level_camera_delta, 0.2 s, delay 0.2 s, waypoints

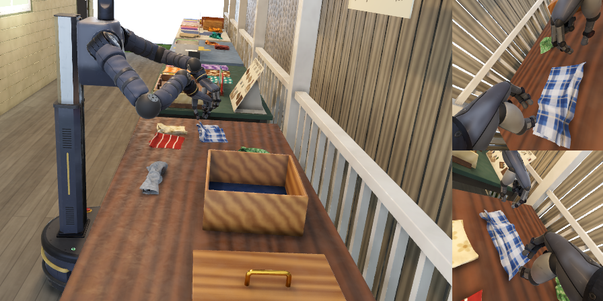R -69 568 2065, 9 99 4, 76 -10 65, 23, tips 15 28 124, 23 65 125, 6 66 125, -10 40 66, -21 39 60. L -34 569 2270, 9 100 -3, -84 9 54, 23, tips 15 -28 124, 24 -66 126, 7 -66 125, -10 -40 66, -21 -39 60. Base. Camera 686, 3 33 94, 100 -8 0

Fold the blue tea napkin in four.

R502487506495476509499t500500500i500500500m500500500r500500500l501500499 L521486506504524509500t500500500i500499500m500499500r500499500l500500499 B500500500
